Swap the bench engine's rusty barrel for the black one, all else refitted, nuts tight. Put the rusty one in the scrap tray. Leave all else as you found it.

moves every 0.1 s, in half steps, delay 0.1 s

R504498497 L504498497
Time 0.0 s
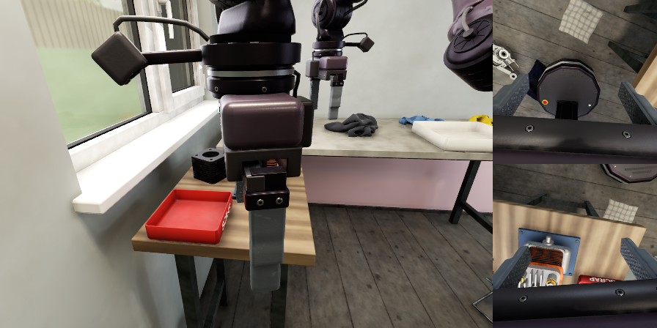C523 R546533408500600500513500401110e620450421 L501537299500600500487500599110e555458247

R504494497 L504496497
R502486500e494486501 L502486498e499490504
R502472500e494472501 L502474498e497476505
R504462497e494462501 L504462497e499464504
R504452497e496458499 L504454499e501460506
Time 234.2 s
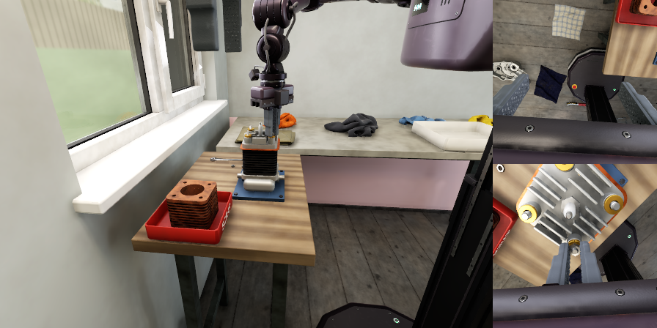C523 R516549419500600500591500542012e549454479 L494497323500600500514500599110e542416267

R500498502500604500500
R502498502500604500500
R502498502500606502500e497498496
R502498502500608500500e498488498
R502500502500600500500
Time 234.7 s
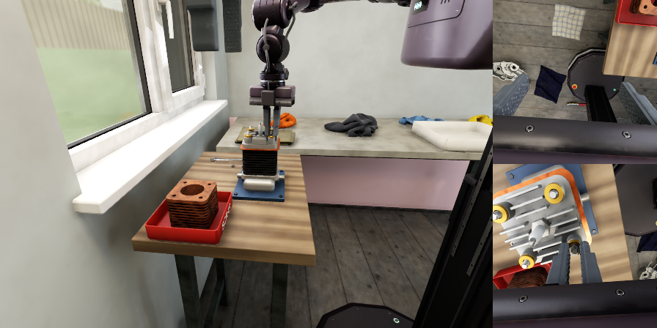C523 R516549419500600500578500438012e549454479 L494497323500600500514500599110e542416267

R502500502500562500500
R502500502500522500500
hold
hold
R502500502500502500510
hold
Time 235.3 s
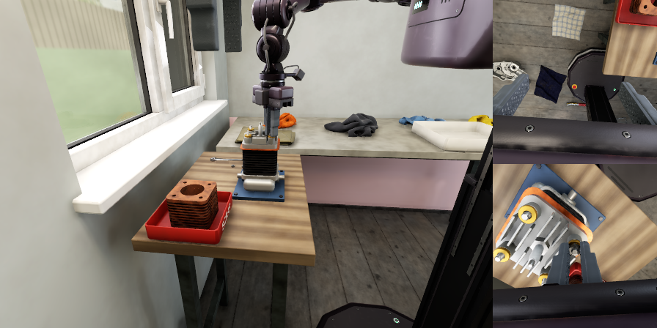C523 R516549419500600500559500419012e549455479 L494497323500600500514500599110e542416267

hold
hold
hold
hold
R504490499e497486496
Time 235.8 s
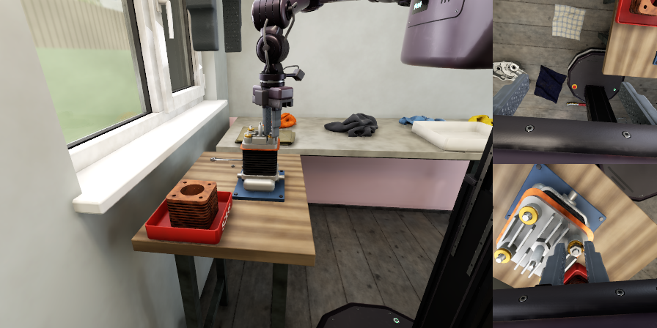C523 R516550419500600500558500419022e549455479 L494497323500600500514500599110e542416267

R504474499e499472496
R501454504500498502500e506452497
R496436513500492500500e514440500
R487440532500482500500e524454508
R477466556500470500500e529480518
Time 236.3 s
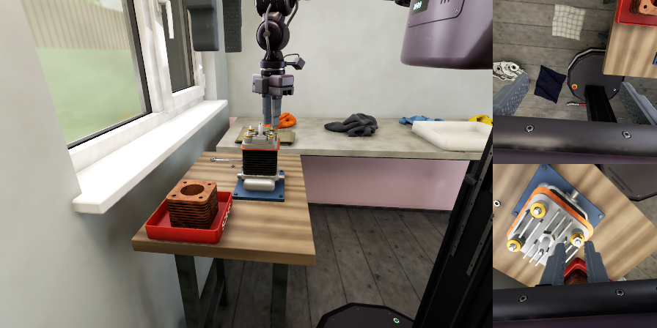C523 R514537423499600500564500423022e553443480 L494497323500600500514500599110e542416267

R469500572500462500500e525500518
R464532581500458500500e516512514
R462550581500456500500e508526511
R466560576502458500500
R469570570502462502500
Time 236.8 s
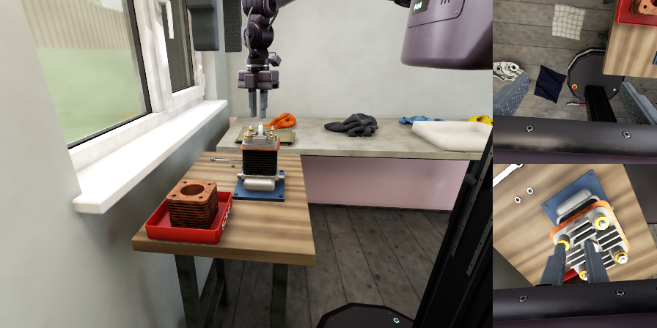C523 R505544442500600500586499450022e558447485 L494497323500600500514500599110e542416267

R472574565500464502500
R475578559500466502500e488544498
R476582554500468502500
R479588548500472500500
R482592539500478500500
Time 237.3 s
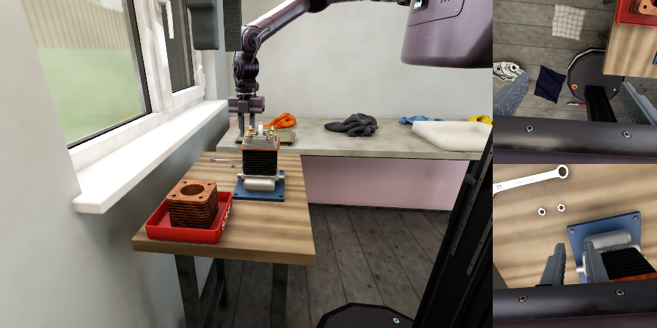C523 R497566459500600500598500480022e554457483 L494497323500600500514500599110e542416267

R488582526500484502500
R494564513
R498540502502496502500
hold
R502500500
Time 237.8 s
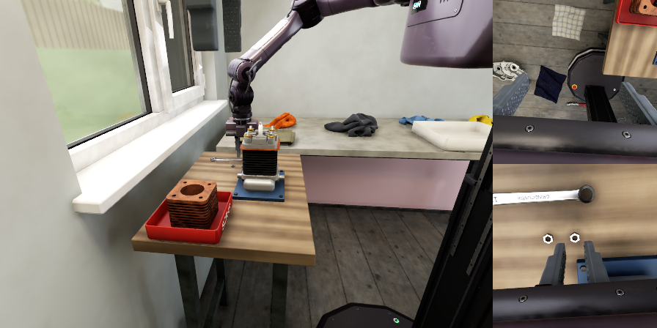C523 R495584464500600500600500491022e550465479 L494497323500600500514500599110e542416266

R502498500
hold
R502510498
R502532498
R502542500e494538487
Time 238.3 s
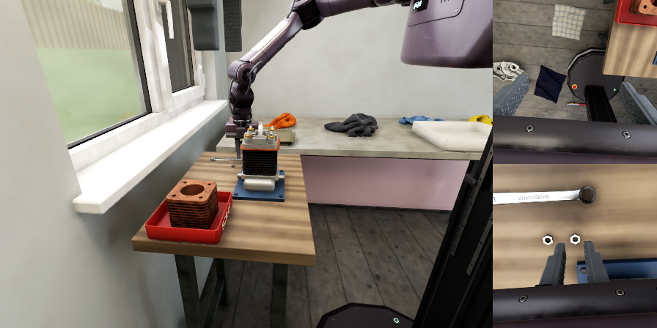C523 R495586464500600500600500490022e549468478 L494497323500600500514500599110e542416267

R502536500e498540490
R502522500
hold
hold
R504498499500500500478
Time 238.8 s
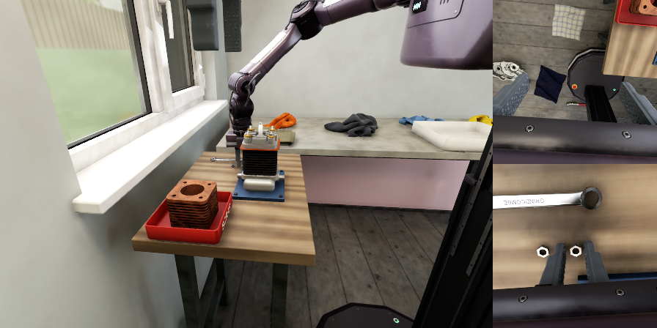C523 R495593464500600500600500490022e549473477 L494497323500600500514500599110e542416267

hold
R502498500
hold
hold
hold
hold
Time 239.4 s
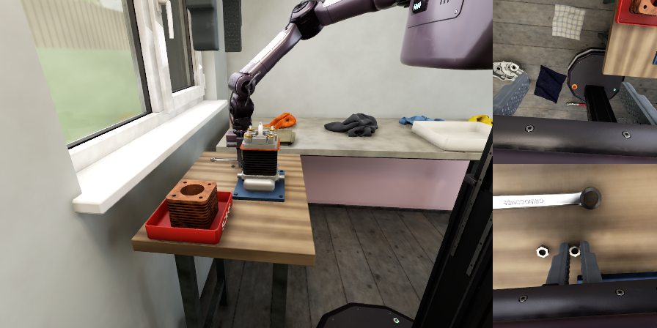C523 R494593464500600500600500490012e549473477 L494497323500600500514500599110e542416267

hold
R502484500
R502466498500498500500
R503438495500486500500
R505414491500470500500
R507402483500442500500
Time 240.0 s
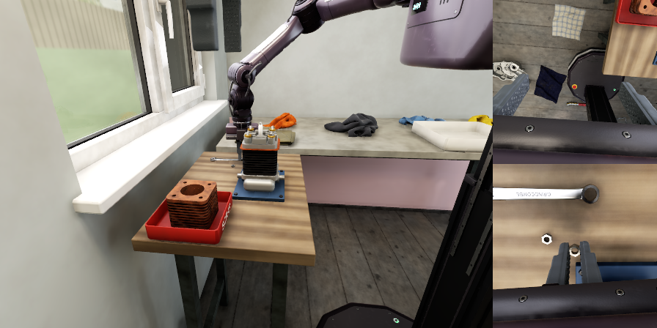C523 R495581463500600500600500502012e552465481 L494497323500600500514500599110e542416267

R510404474500418500500
R511414468500404500500
R511428468500398498500
R509438468500398498500
R509446468500398500500e499476496
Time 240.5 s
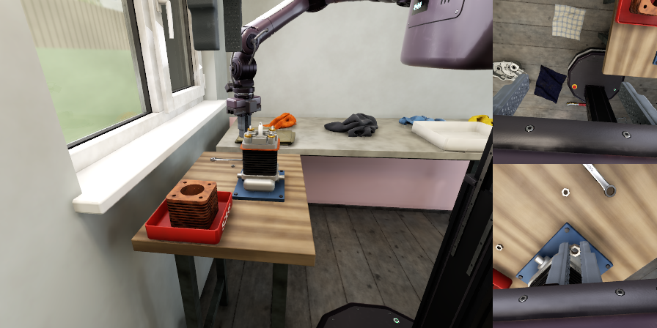C523 R497559456500600500561500579012e555451483 L494497323500600500514500599110e542416267

R511450468500396500500e504486501
R511454470500396500500e497480494
R509460470500396500500
R511464468502396500500
R511468466500396500500
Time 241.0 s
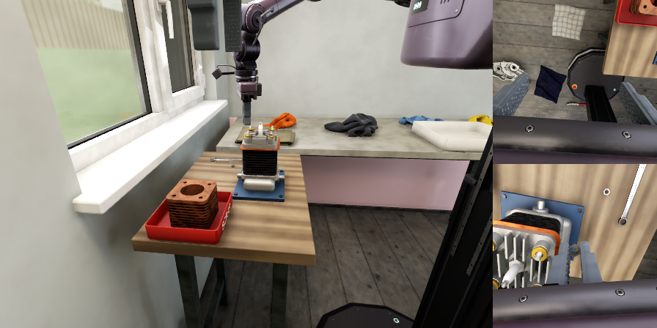C523 R499547447499600500467500594012e556445483 L494497323500600500514500599110e542416267

R511472468500396500500
R511480470500396500500e490488489
R509486470500398500500e486494486
R508504474500414500500
R507518479500434500500
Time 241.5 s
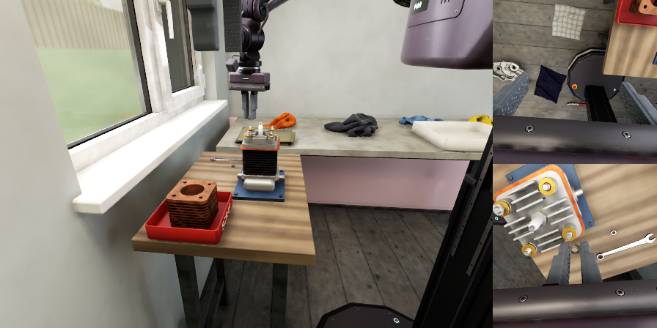C523 R501543439499600500404499529012e554441480 L494497323500600500514500599110e542416267

R506518489500464500500e487518494
R503510495e494522501
R502504500e496514501
R502500502500500500500
hold
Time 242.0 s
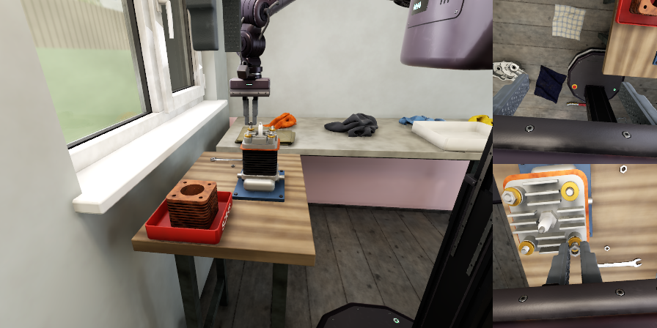C523 R502546437500600500401500513012e553444481 L494497323500600500514500599110e542416267

hold
R502500500
R502502500
R502506500
R502508500
R504508499
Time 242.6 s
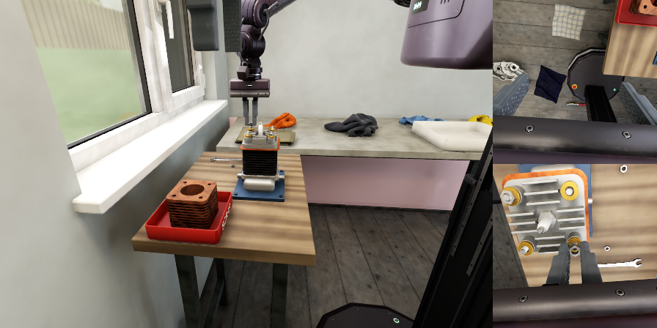C523 R502547437500600500401500513012e553445480 L494497323500600500514500599110e542416267

R504506499500508500500
R502504500500546500500
R502504500500588500500
R502504500500608500500
R502504500500612500500e498516502
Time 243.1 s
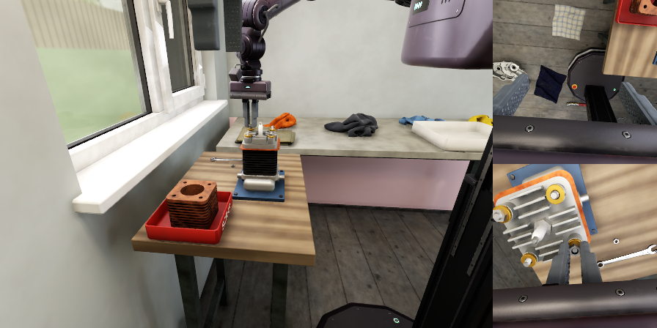C523 R502548437500600500422500563012e553448481 L494497323500600500514500599110e542416267

R502504500500612500500
R504504499500612500500
R504504499500612500500
R504504499500612500500e498514500
R504502499500610500500
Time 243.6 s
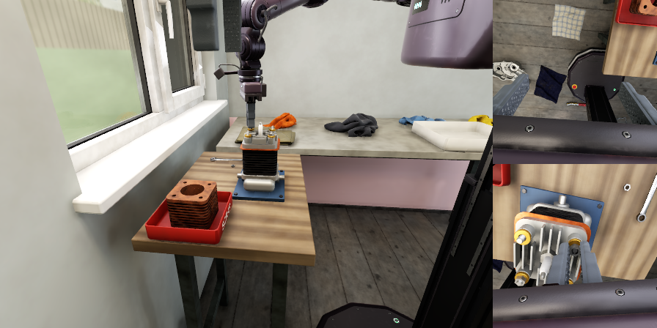C523 R502548438500600500517500599012e554452482 L494497323500600500514500599110e542416267

R504502497500610500500e498510500
R504502497498612500500e498500498
R504502497498612500500
R504502497500612500500e495504497
R504502497500612500500e495496497
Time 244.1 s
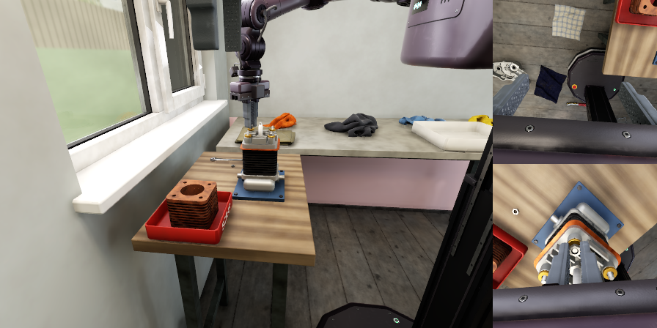C523 R502548438500600500594500535012e554453483 L494497323500600500514500599110e542416267

R502502498500612500500
R502502498500610500500e498508500
R502502498500610500500e495494497
R502502498500610500500
R502502498500612500500e498506500
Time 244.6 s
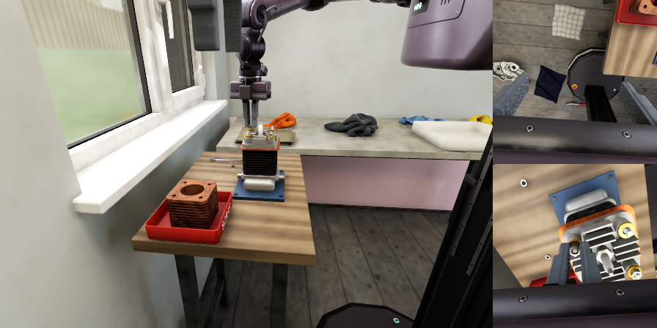C523 R502548438500600500583500444012e554453483 L494497323500600500514500599110e542416267

R502500498498612500500e498496498
R502500498500612502500
R502500498500610502500e498504498
R502500498498610500500
R502500498498602500500
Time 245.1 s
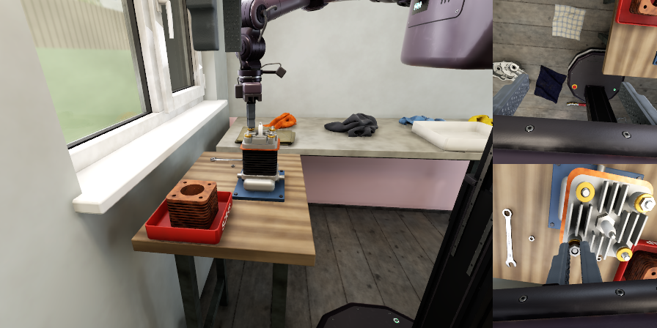C523 R502548438500600500492500400012e554454483 L494497323500600500514500599110e542416267

R502500498500564500500
R502500500500522500500
hold
hold
R502500500500500502510
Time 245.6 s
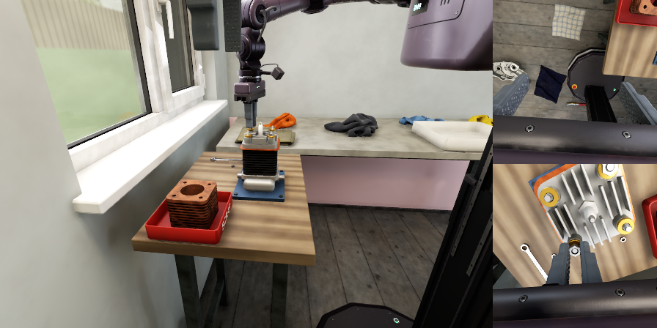C523 R502548438500600500454501411012e554456483 L494497323500600500514500599110e542416267

R502500500498500502508
hold
hold
hold
hold
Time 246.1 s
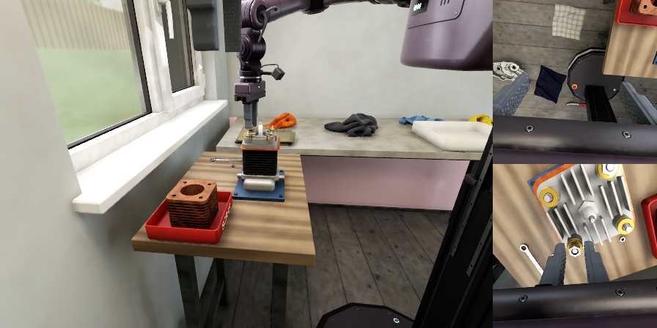C523 R502548438499600500454500411020e555456484 L494497323500600500514500599110e542416267

R502498498500474500500
R502498498502428500500e491486493
R502498500502396500500
R502498500500386500500
R502500500500386500500e495484495
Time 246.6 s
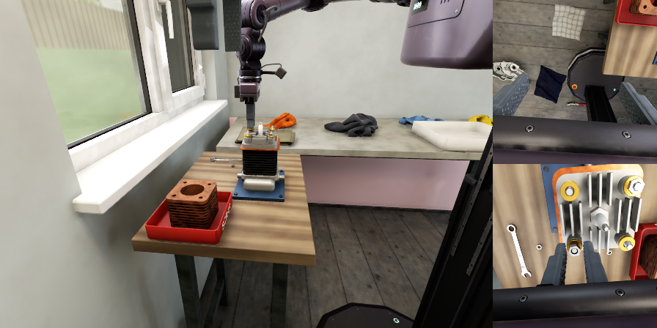C523 R502548437500600500510500401020e554453483 L494497323500600500514500599110e542416267

R502498500500386500500
R502498500500384500500
R502498500500384500500e490482489
R502498500500386500500
R504498499500386502500
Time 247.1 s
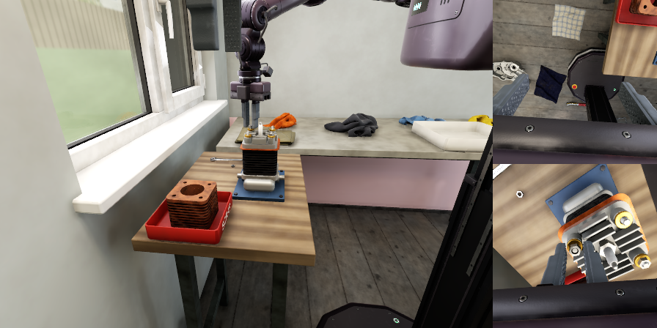C523 R502548438500600500596500474020e553448481 L494497323500600500514500599110e542416267

R504500497500386502500e492482489
R502500500502386500500
R500498500502386500500
R502498500500386500500e498500498
R504498499500386500500
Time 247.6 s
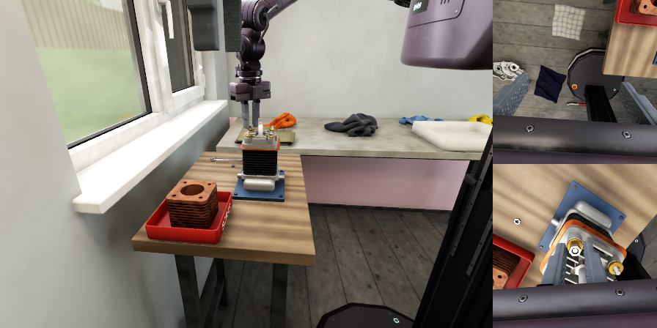C523 R502548437500600500568500573020e552445480 L494497323500600500514500599110e542416267

R504498501500386500500e498500498
R502498500500386500500
R502500500500386500500
R502498500500384500500e498506500
R502498500500386500500
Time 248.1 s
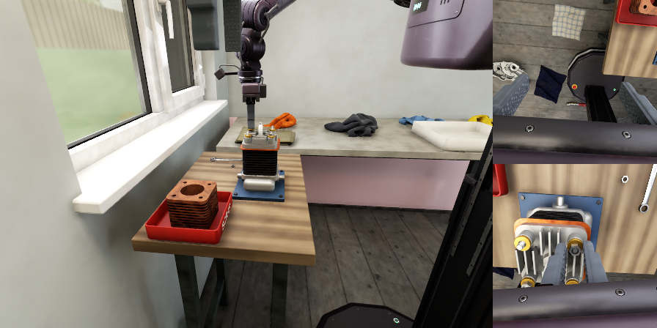C523 R502548437500600500466500594020e552444480 L494497323500600500514500599110e542416267

R502500500500386500500e496508499
R502498500500386500500
R502498500500386500500
R502498500500386500500e495504497
R502498500500412500480
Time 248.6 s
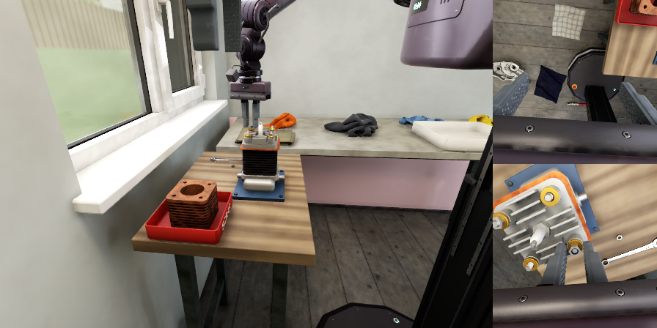C523 R502548437500600500403500524020e552444480 L494497323500600500514500599110e542416267

R502500500500458500500
hold
hold
hold
hold
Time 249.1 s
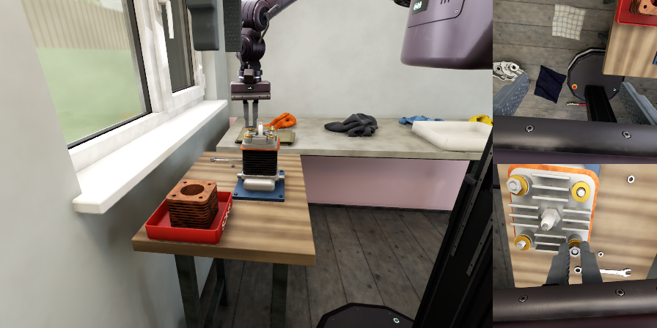C523 R502548437500600500400500495012e552444480 L494497323500600500514500599110e542416267

R502498500500526500500
R502498500500572500500
R502498500500602502500
R502498500500612502500
R502498500500614500500
